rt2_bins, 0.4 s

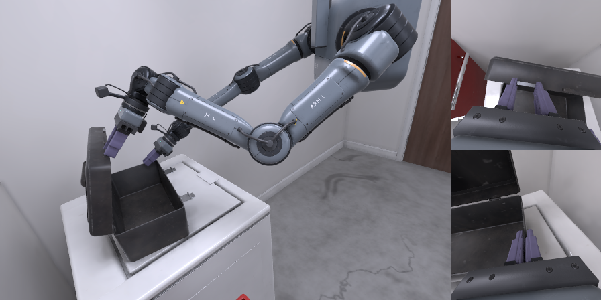R 812 -6 1016, 73 46 -50, 53 -85 1, 8. L 725 308 1226, 58 38 -72, 55 -84 0, 36. Camera 332 841 1457, 13 -89 -43, -99 -8 -13

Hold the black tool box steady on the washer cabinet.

0 128 128 128 128 128 128 255 174 157 135 116 149 128 182
